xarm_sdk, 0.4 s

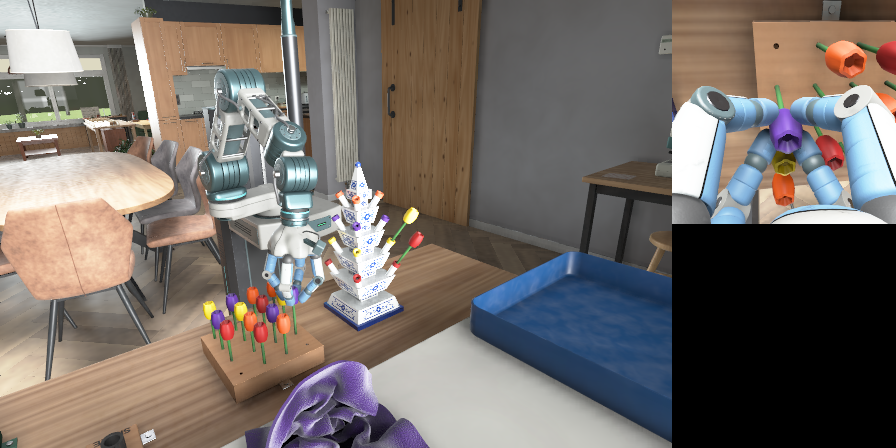R 494 -189 880, 0 -12 -99, -71 -70 8, 20, tips 0 -19 156, 21 0 157, 0 20 156, -18 0 157. Base. Camera 1204 -551 1306, -78 53 -32, 57 82 -5
arm.set_servo_cartesian([493.6, -189.4, 880.0, 175.3, -5.0, -45.1])
arm.set_gripper_position(107)
arm.move_thumb(0.0, -19.3, 156.3)
arm.move_index(20.6, 0.0, 156.6)
arm.move_middle(0.0, 19.8, 156.3)
arm.move_ring(-18.4, 0.0, 156.9)
base.move(0.0, 0.0, 0.0)

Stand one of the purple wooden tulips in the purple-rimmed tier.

arm.set_servo_cartesian([531.9, -180.3, 953.7, 176.0, -3.7, -37.6])
arm.set_gripper_position(29)
arm.move_thumb(0.0, -3.0, 147.8)
arm.move_index(-4.6, 0.0, 141.9)
arm.move_middle(0.0, -3.4, 142.9)
arm.move_ring(7.9, 0.0, 141.3)
base.move(0.1, 0.0, 0.0)
